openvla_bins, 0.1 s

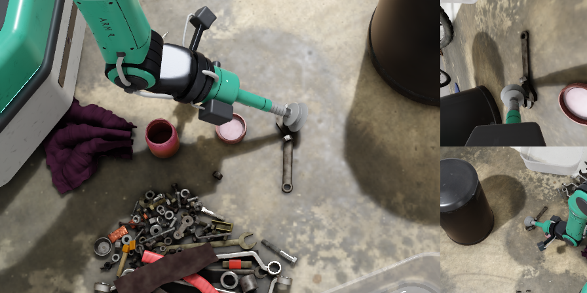R 117 -42 930, 81 25 53, -58 23 79, 40. Camera 895, -5 -33 -94

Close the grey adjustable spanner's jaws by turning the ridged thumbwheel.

129 132 128 128 128 128 255
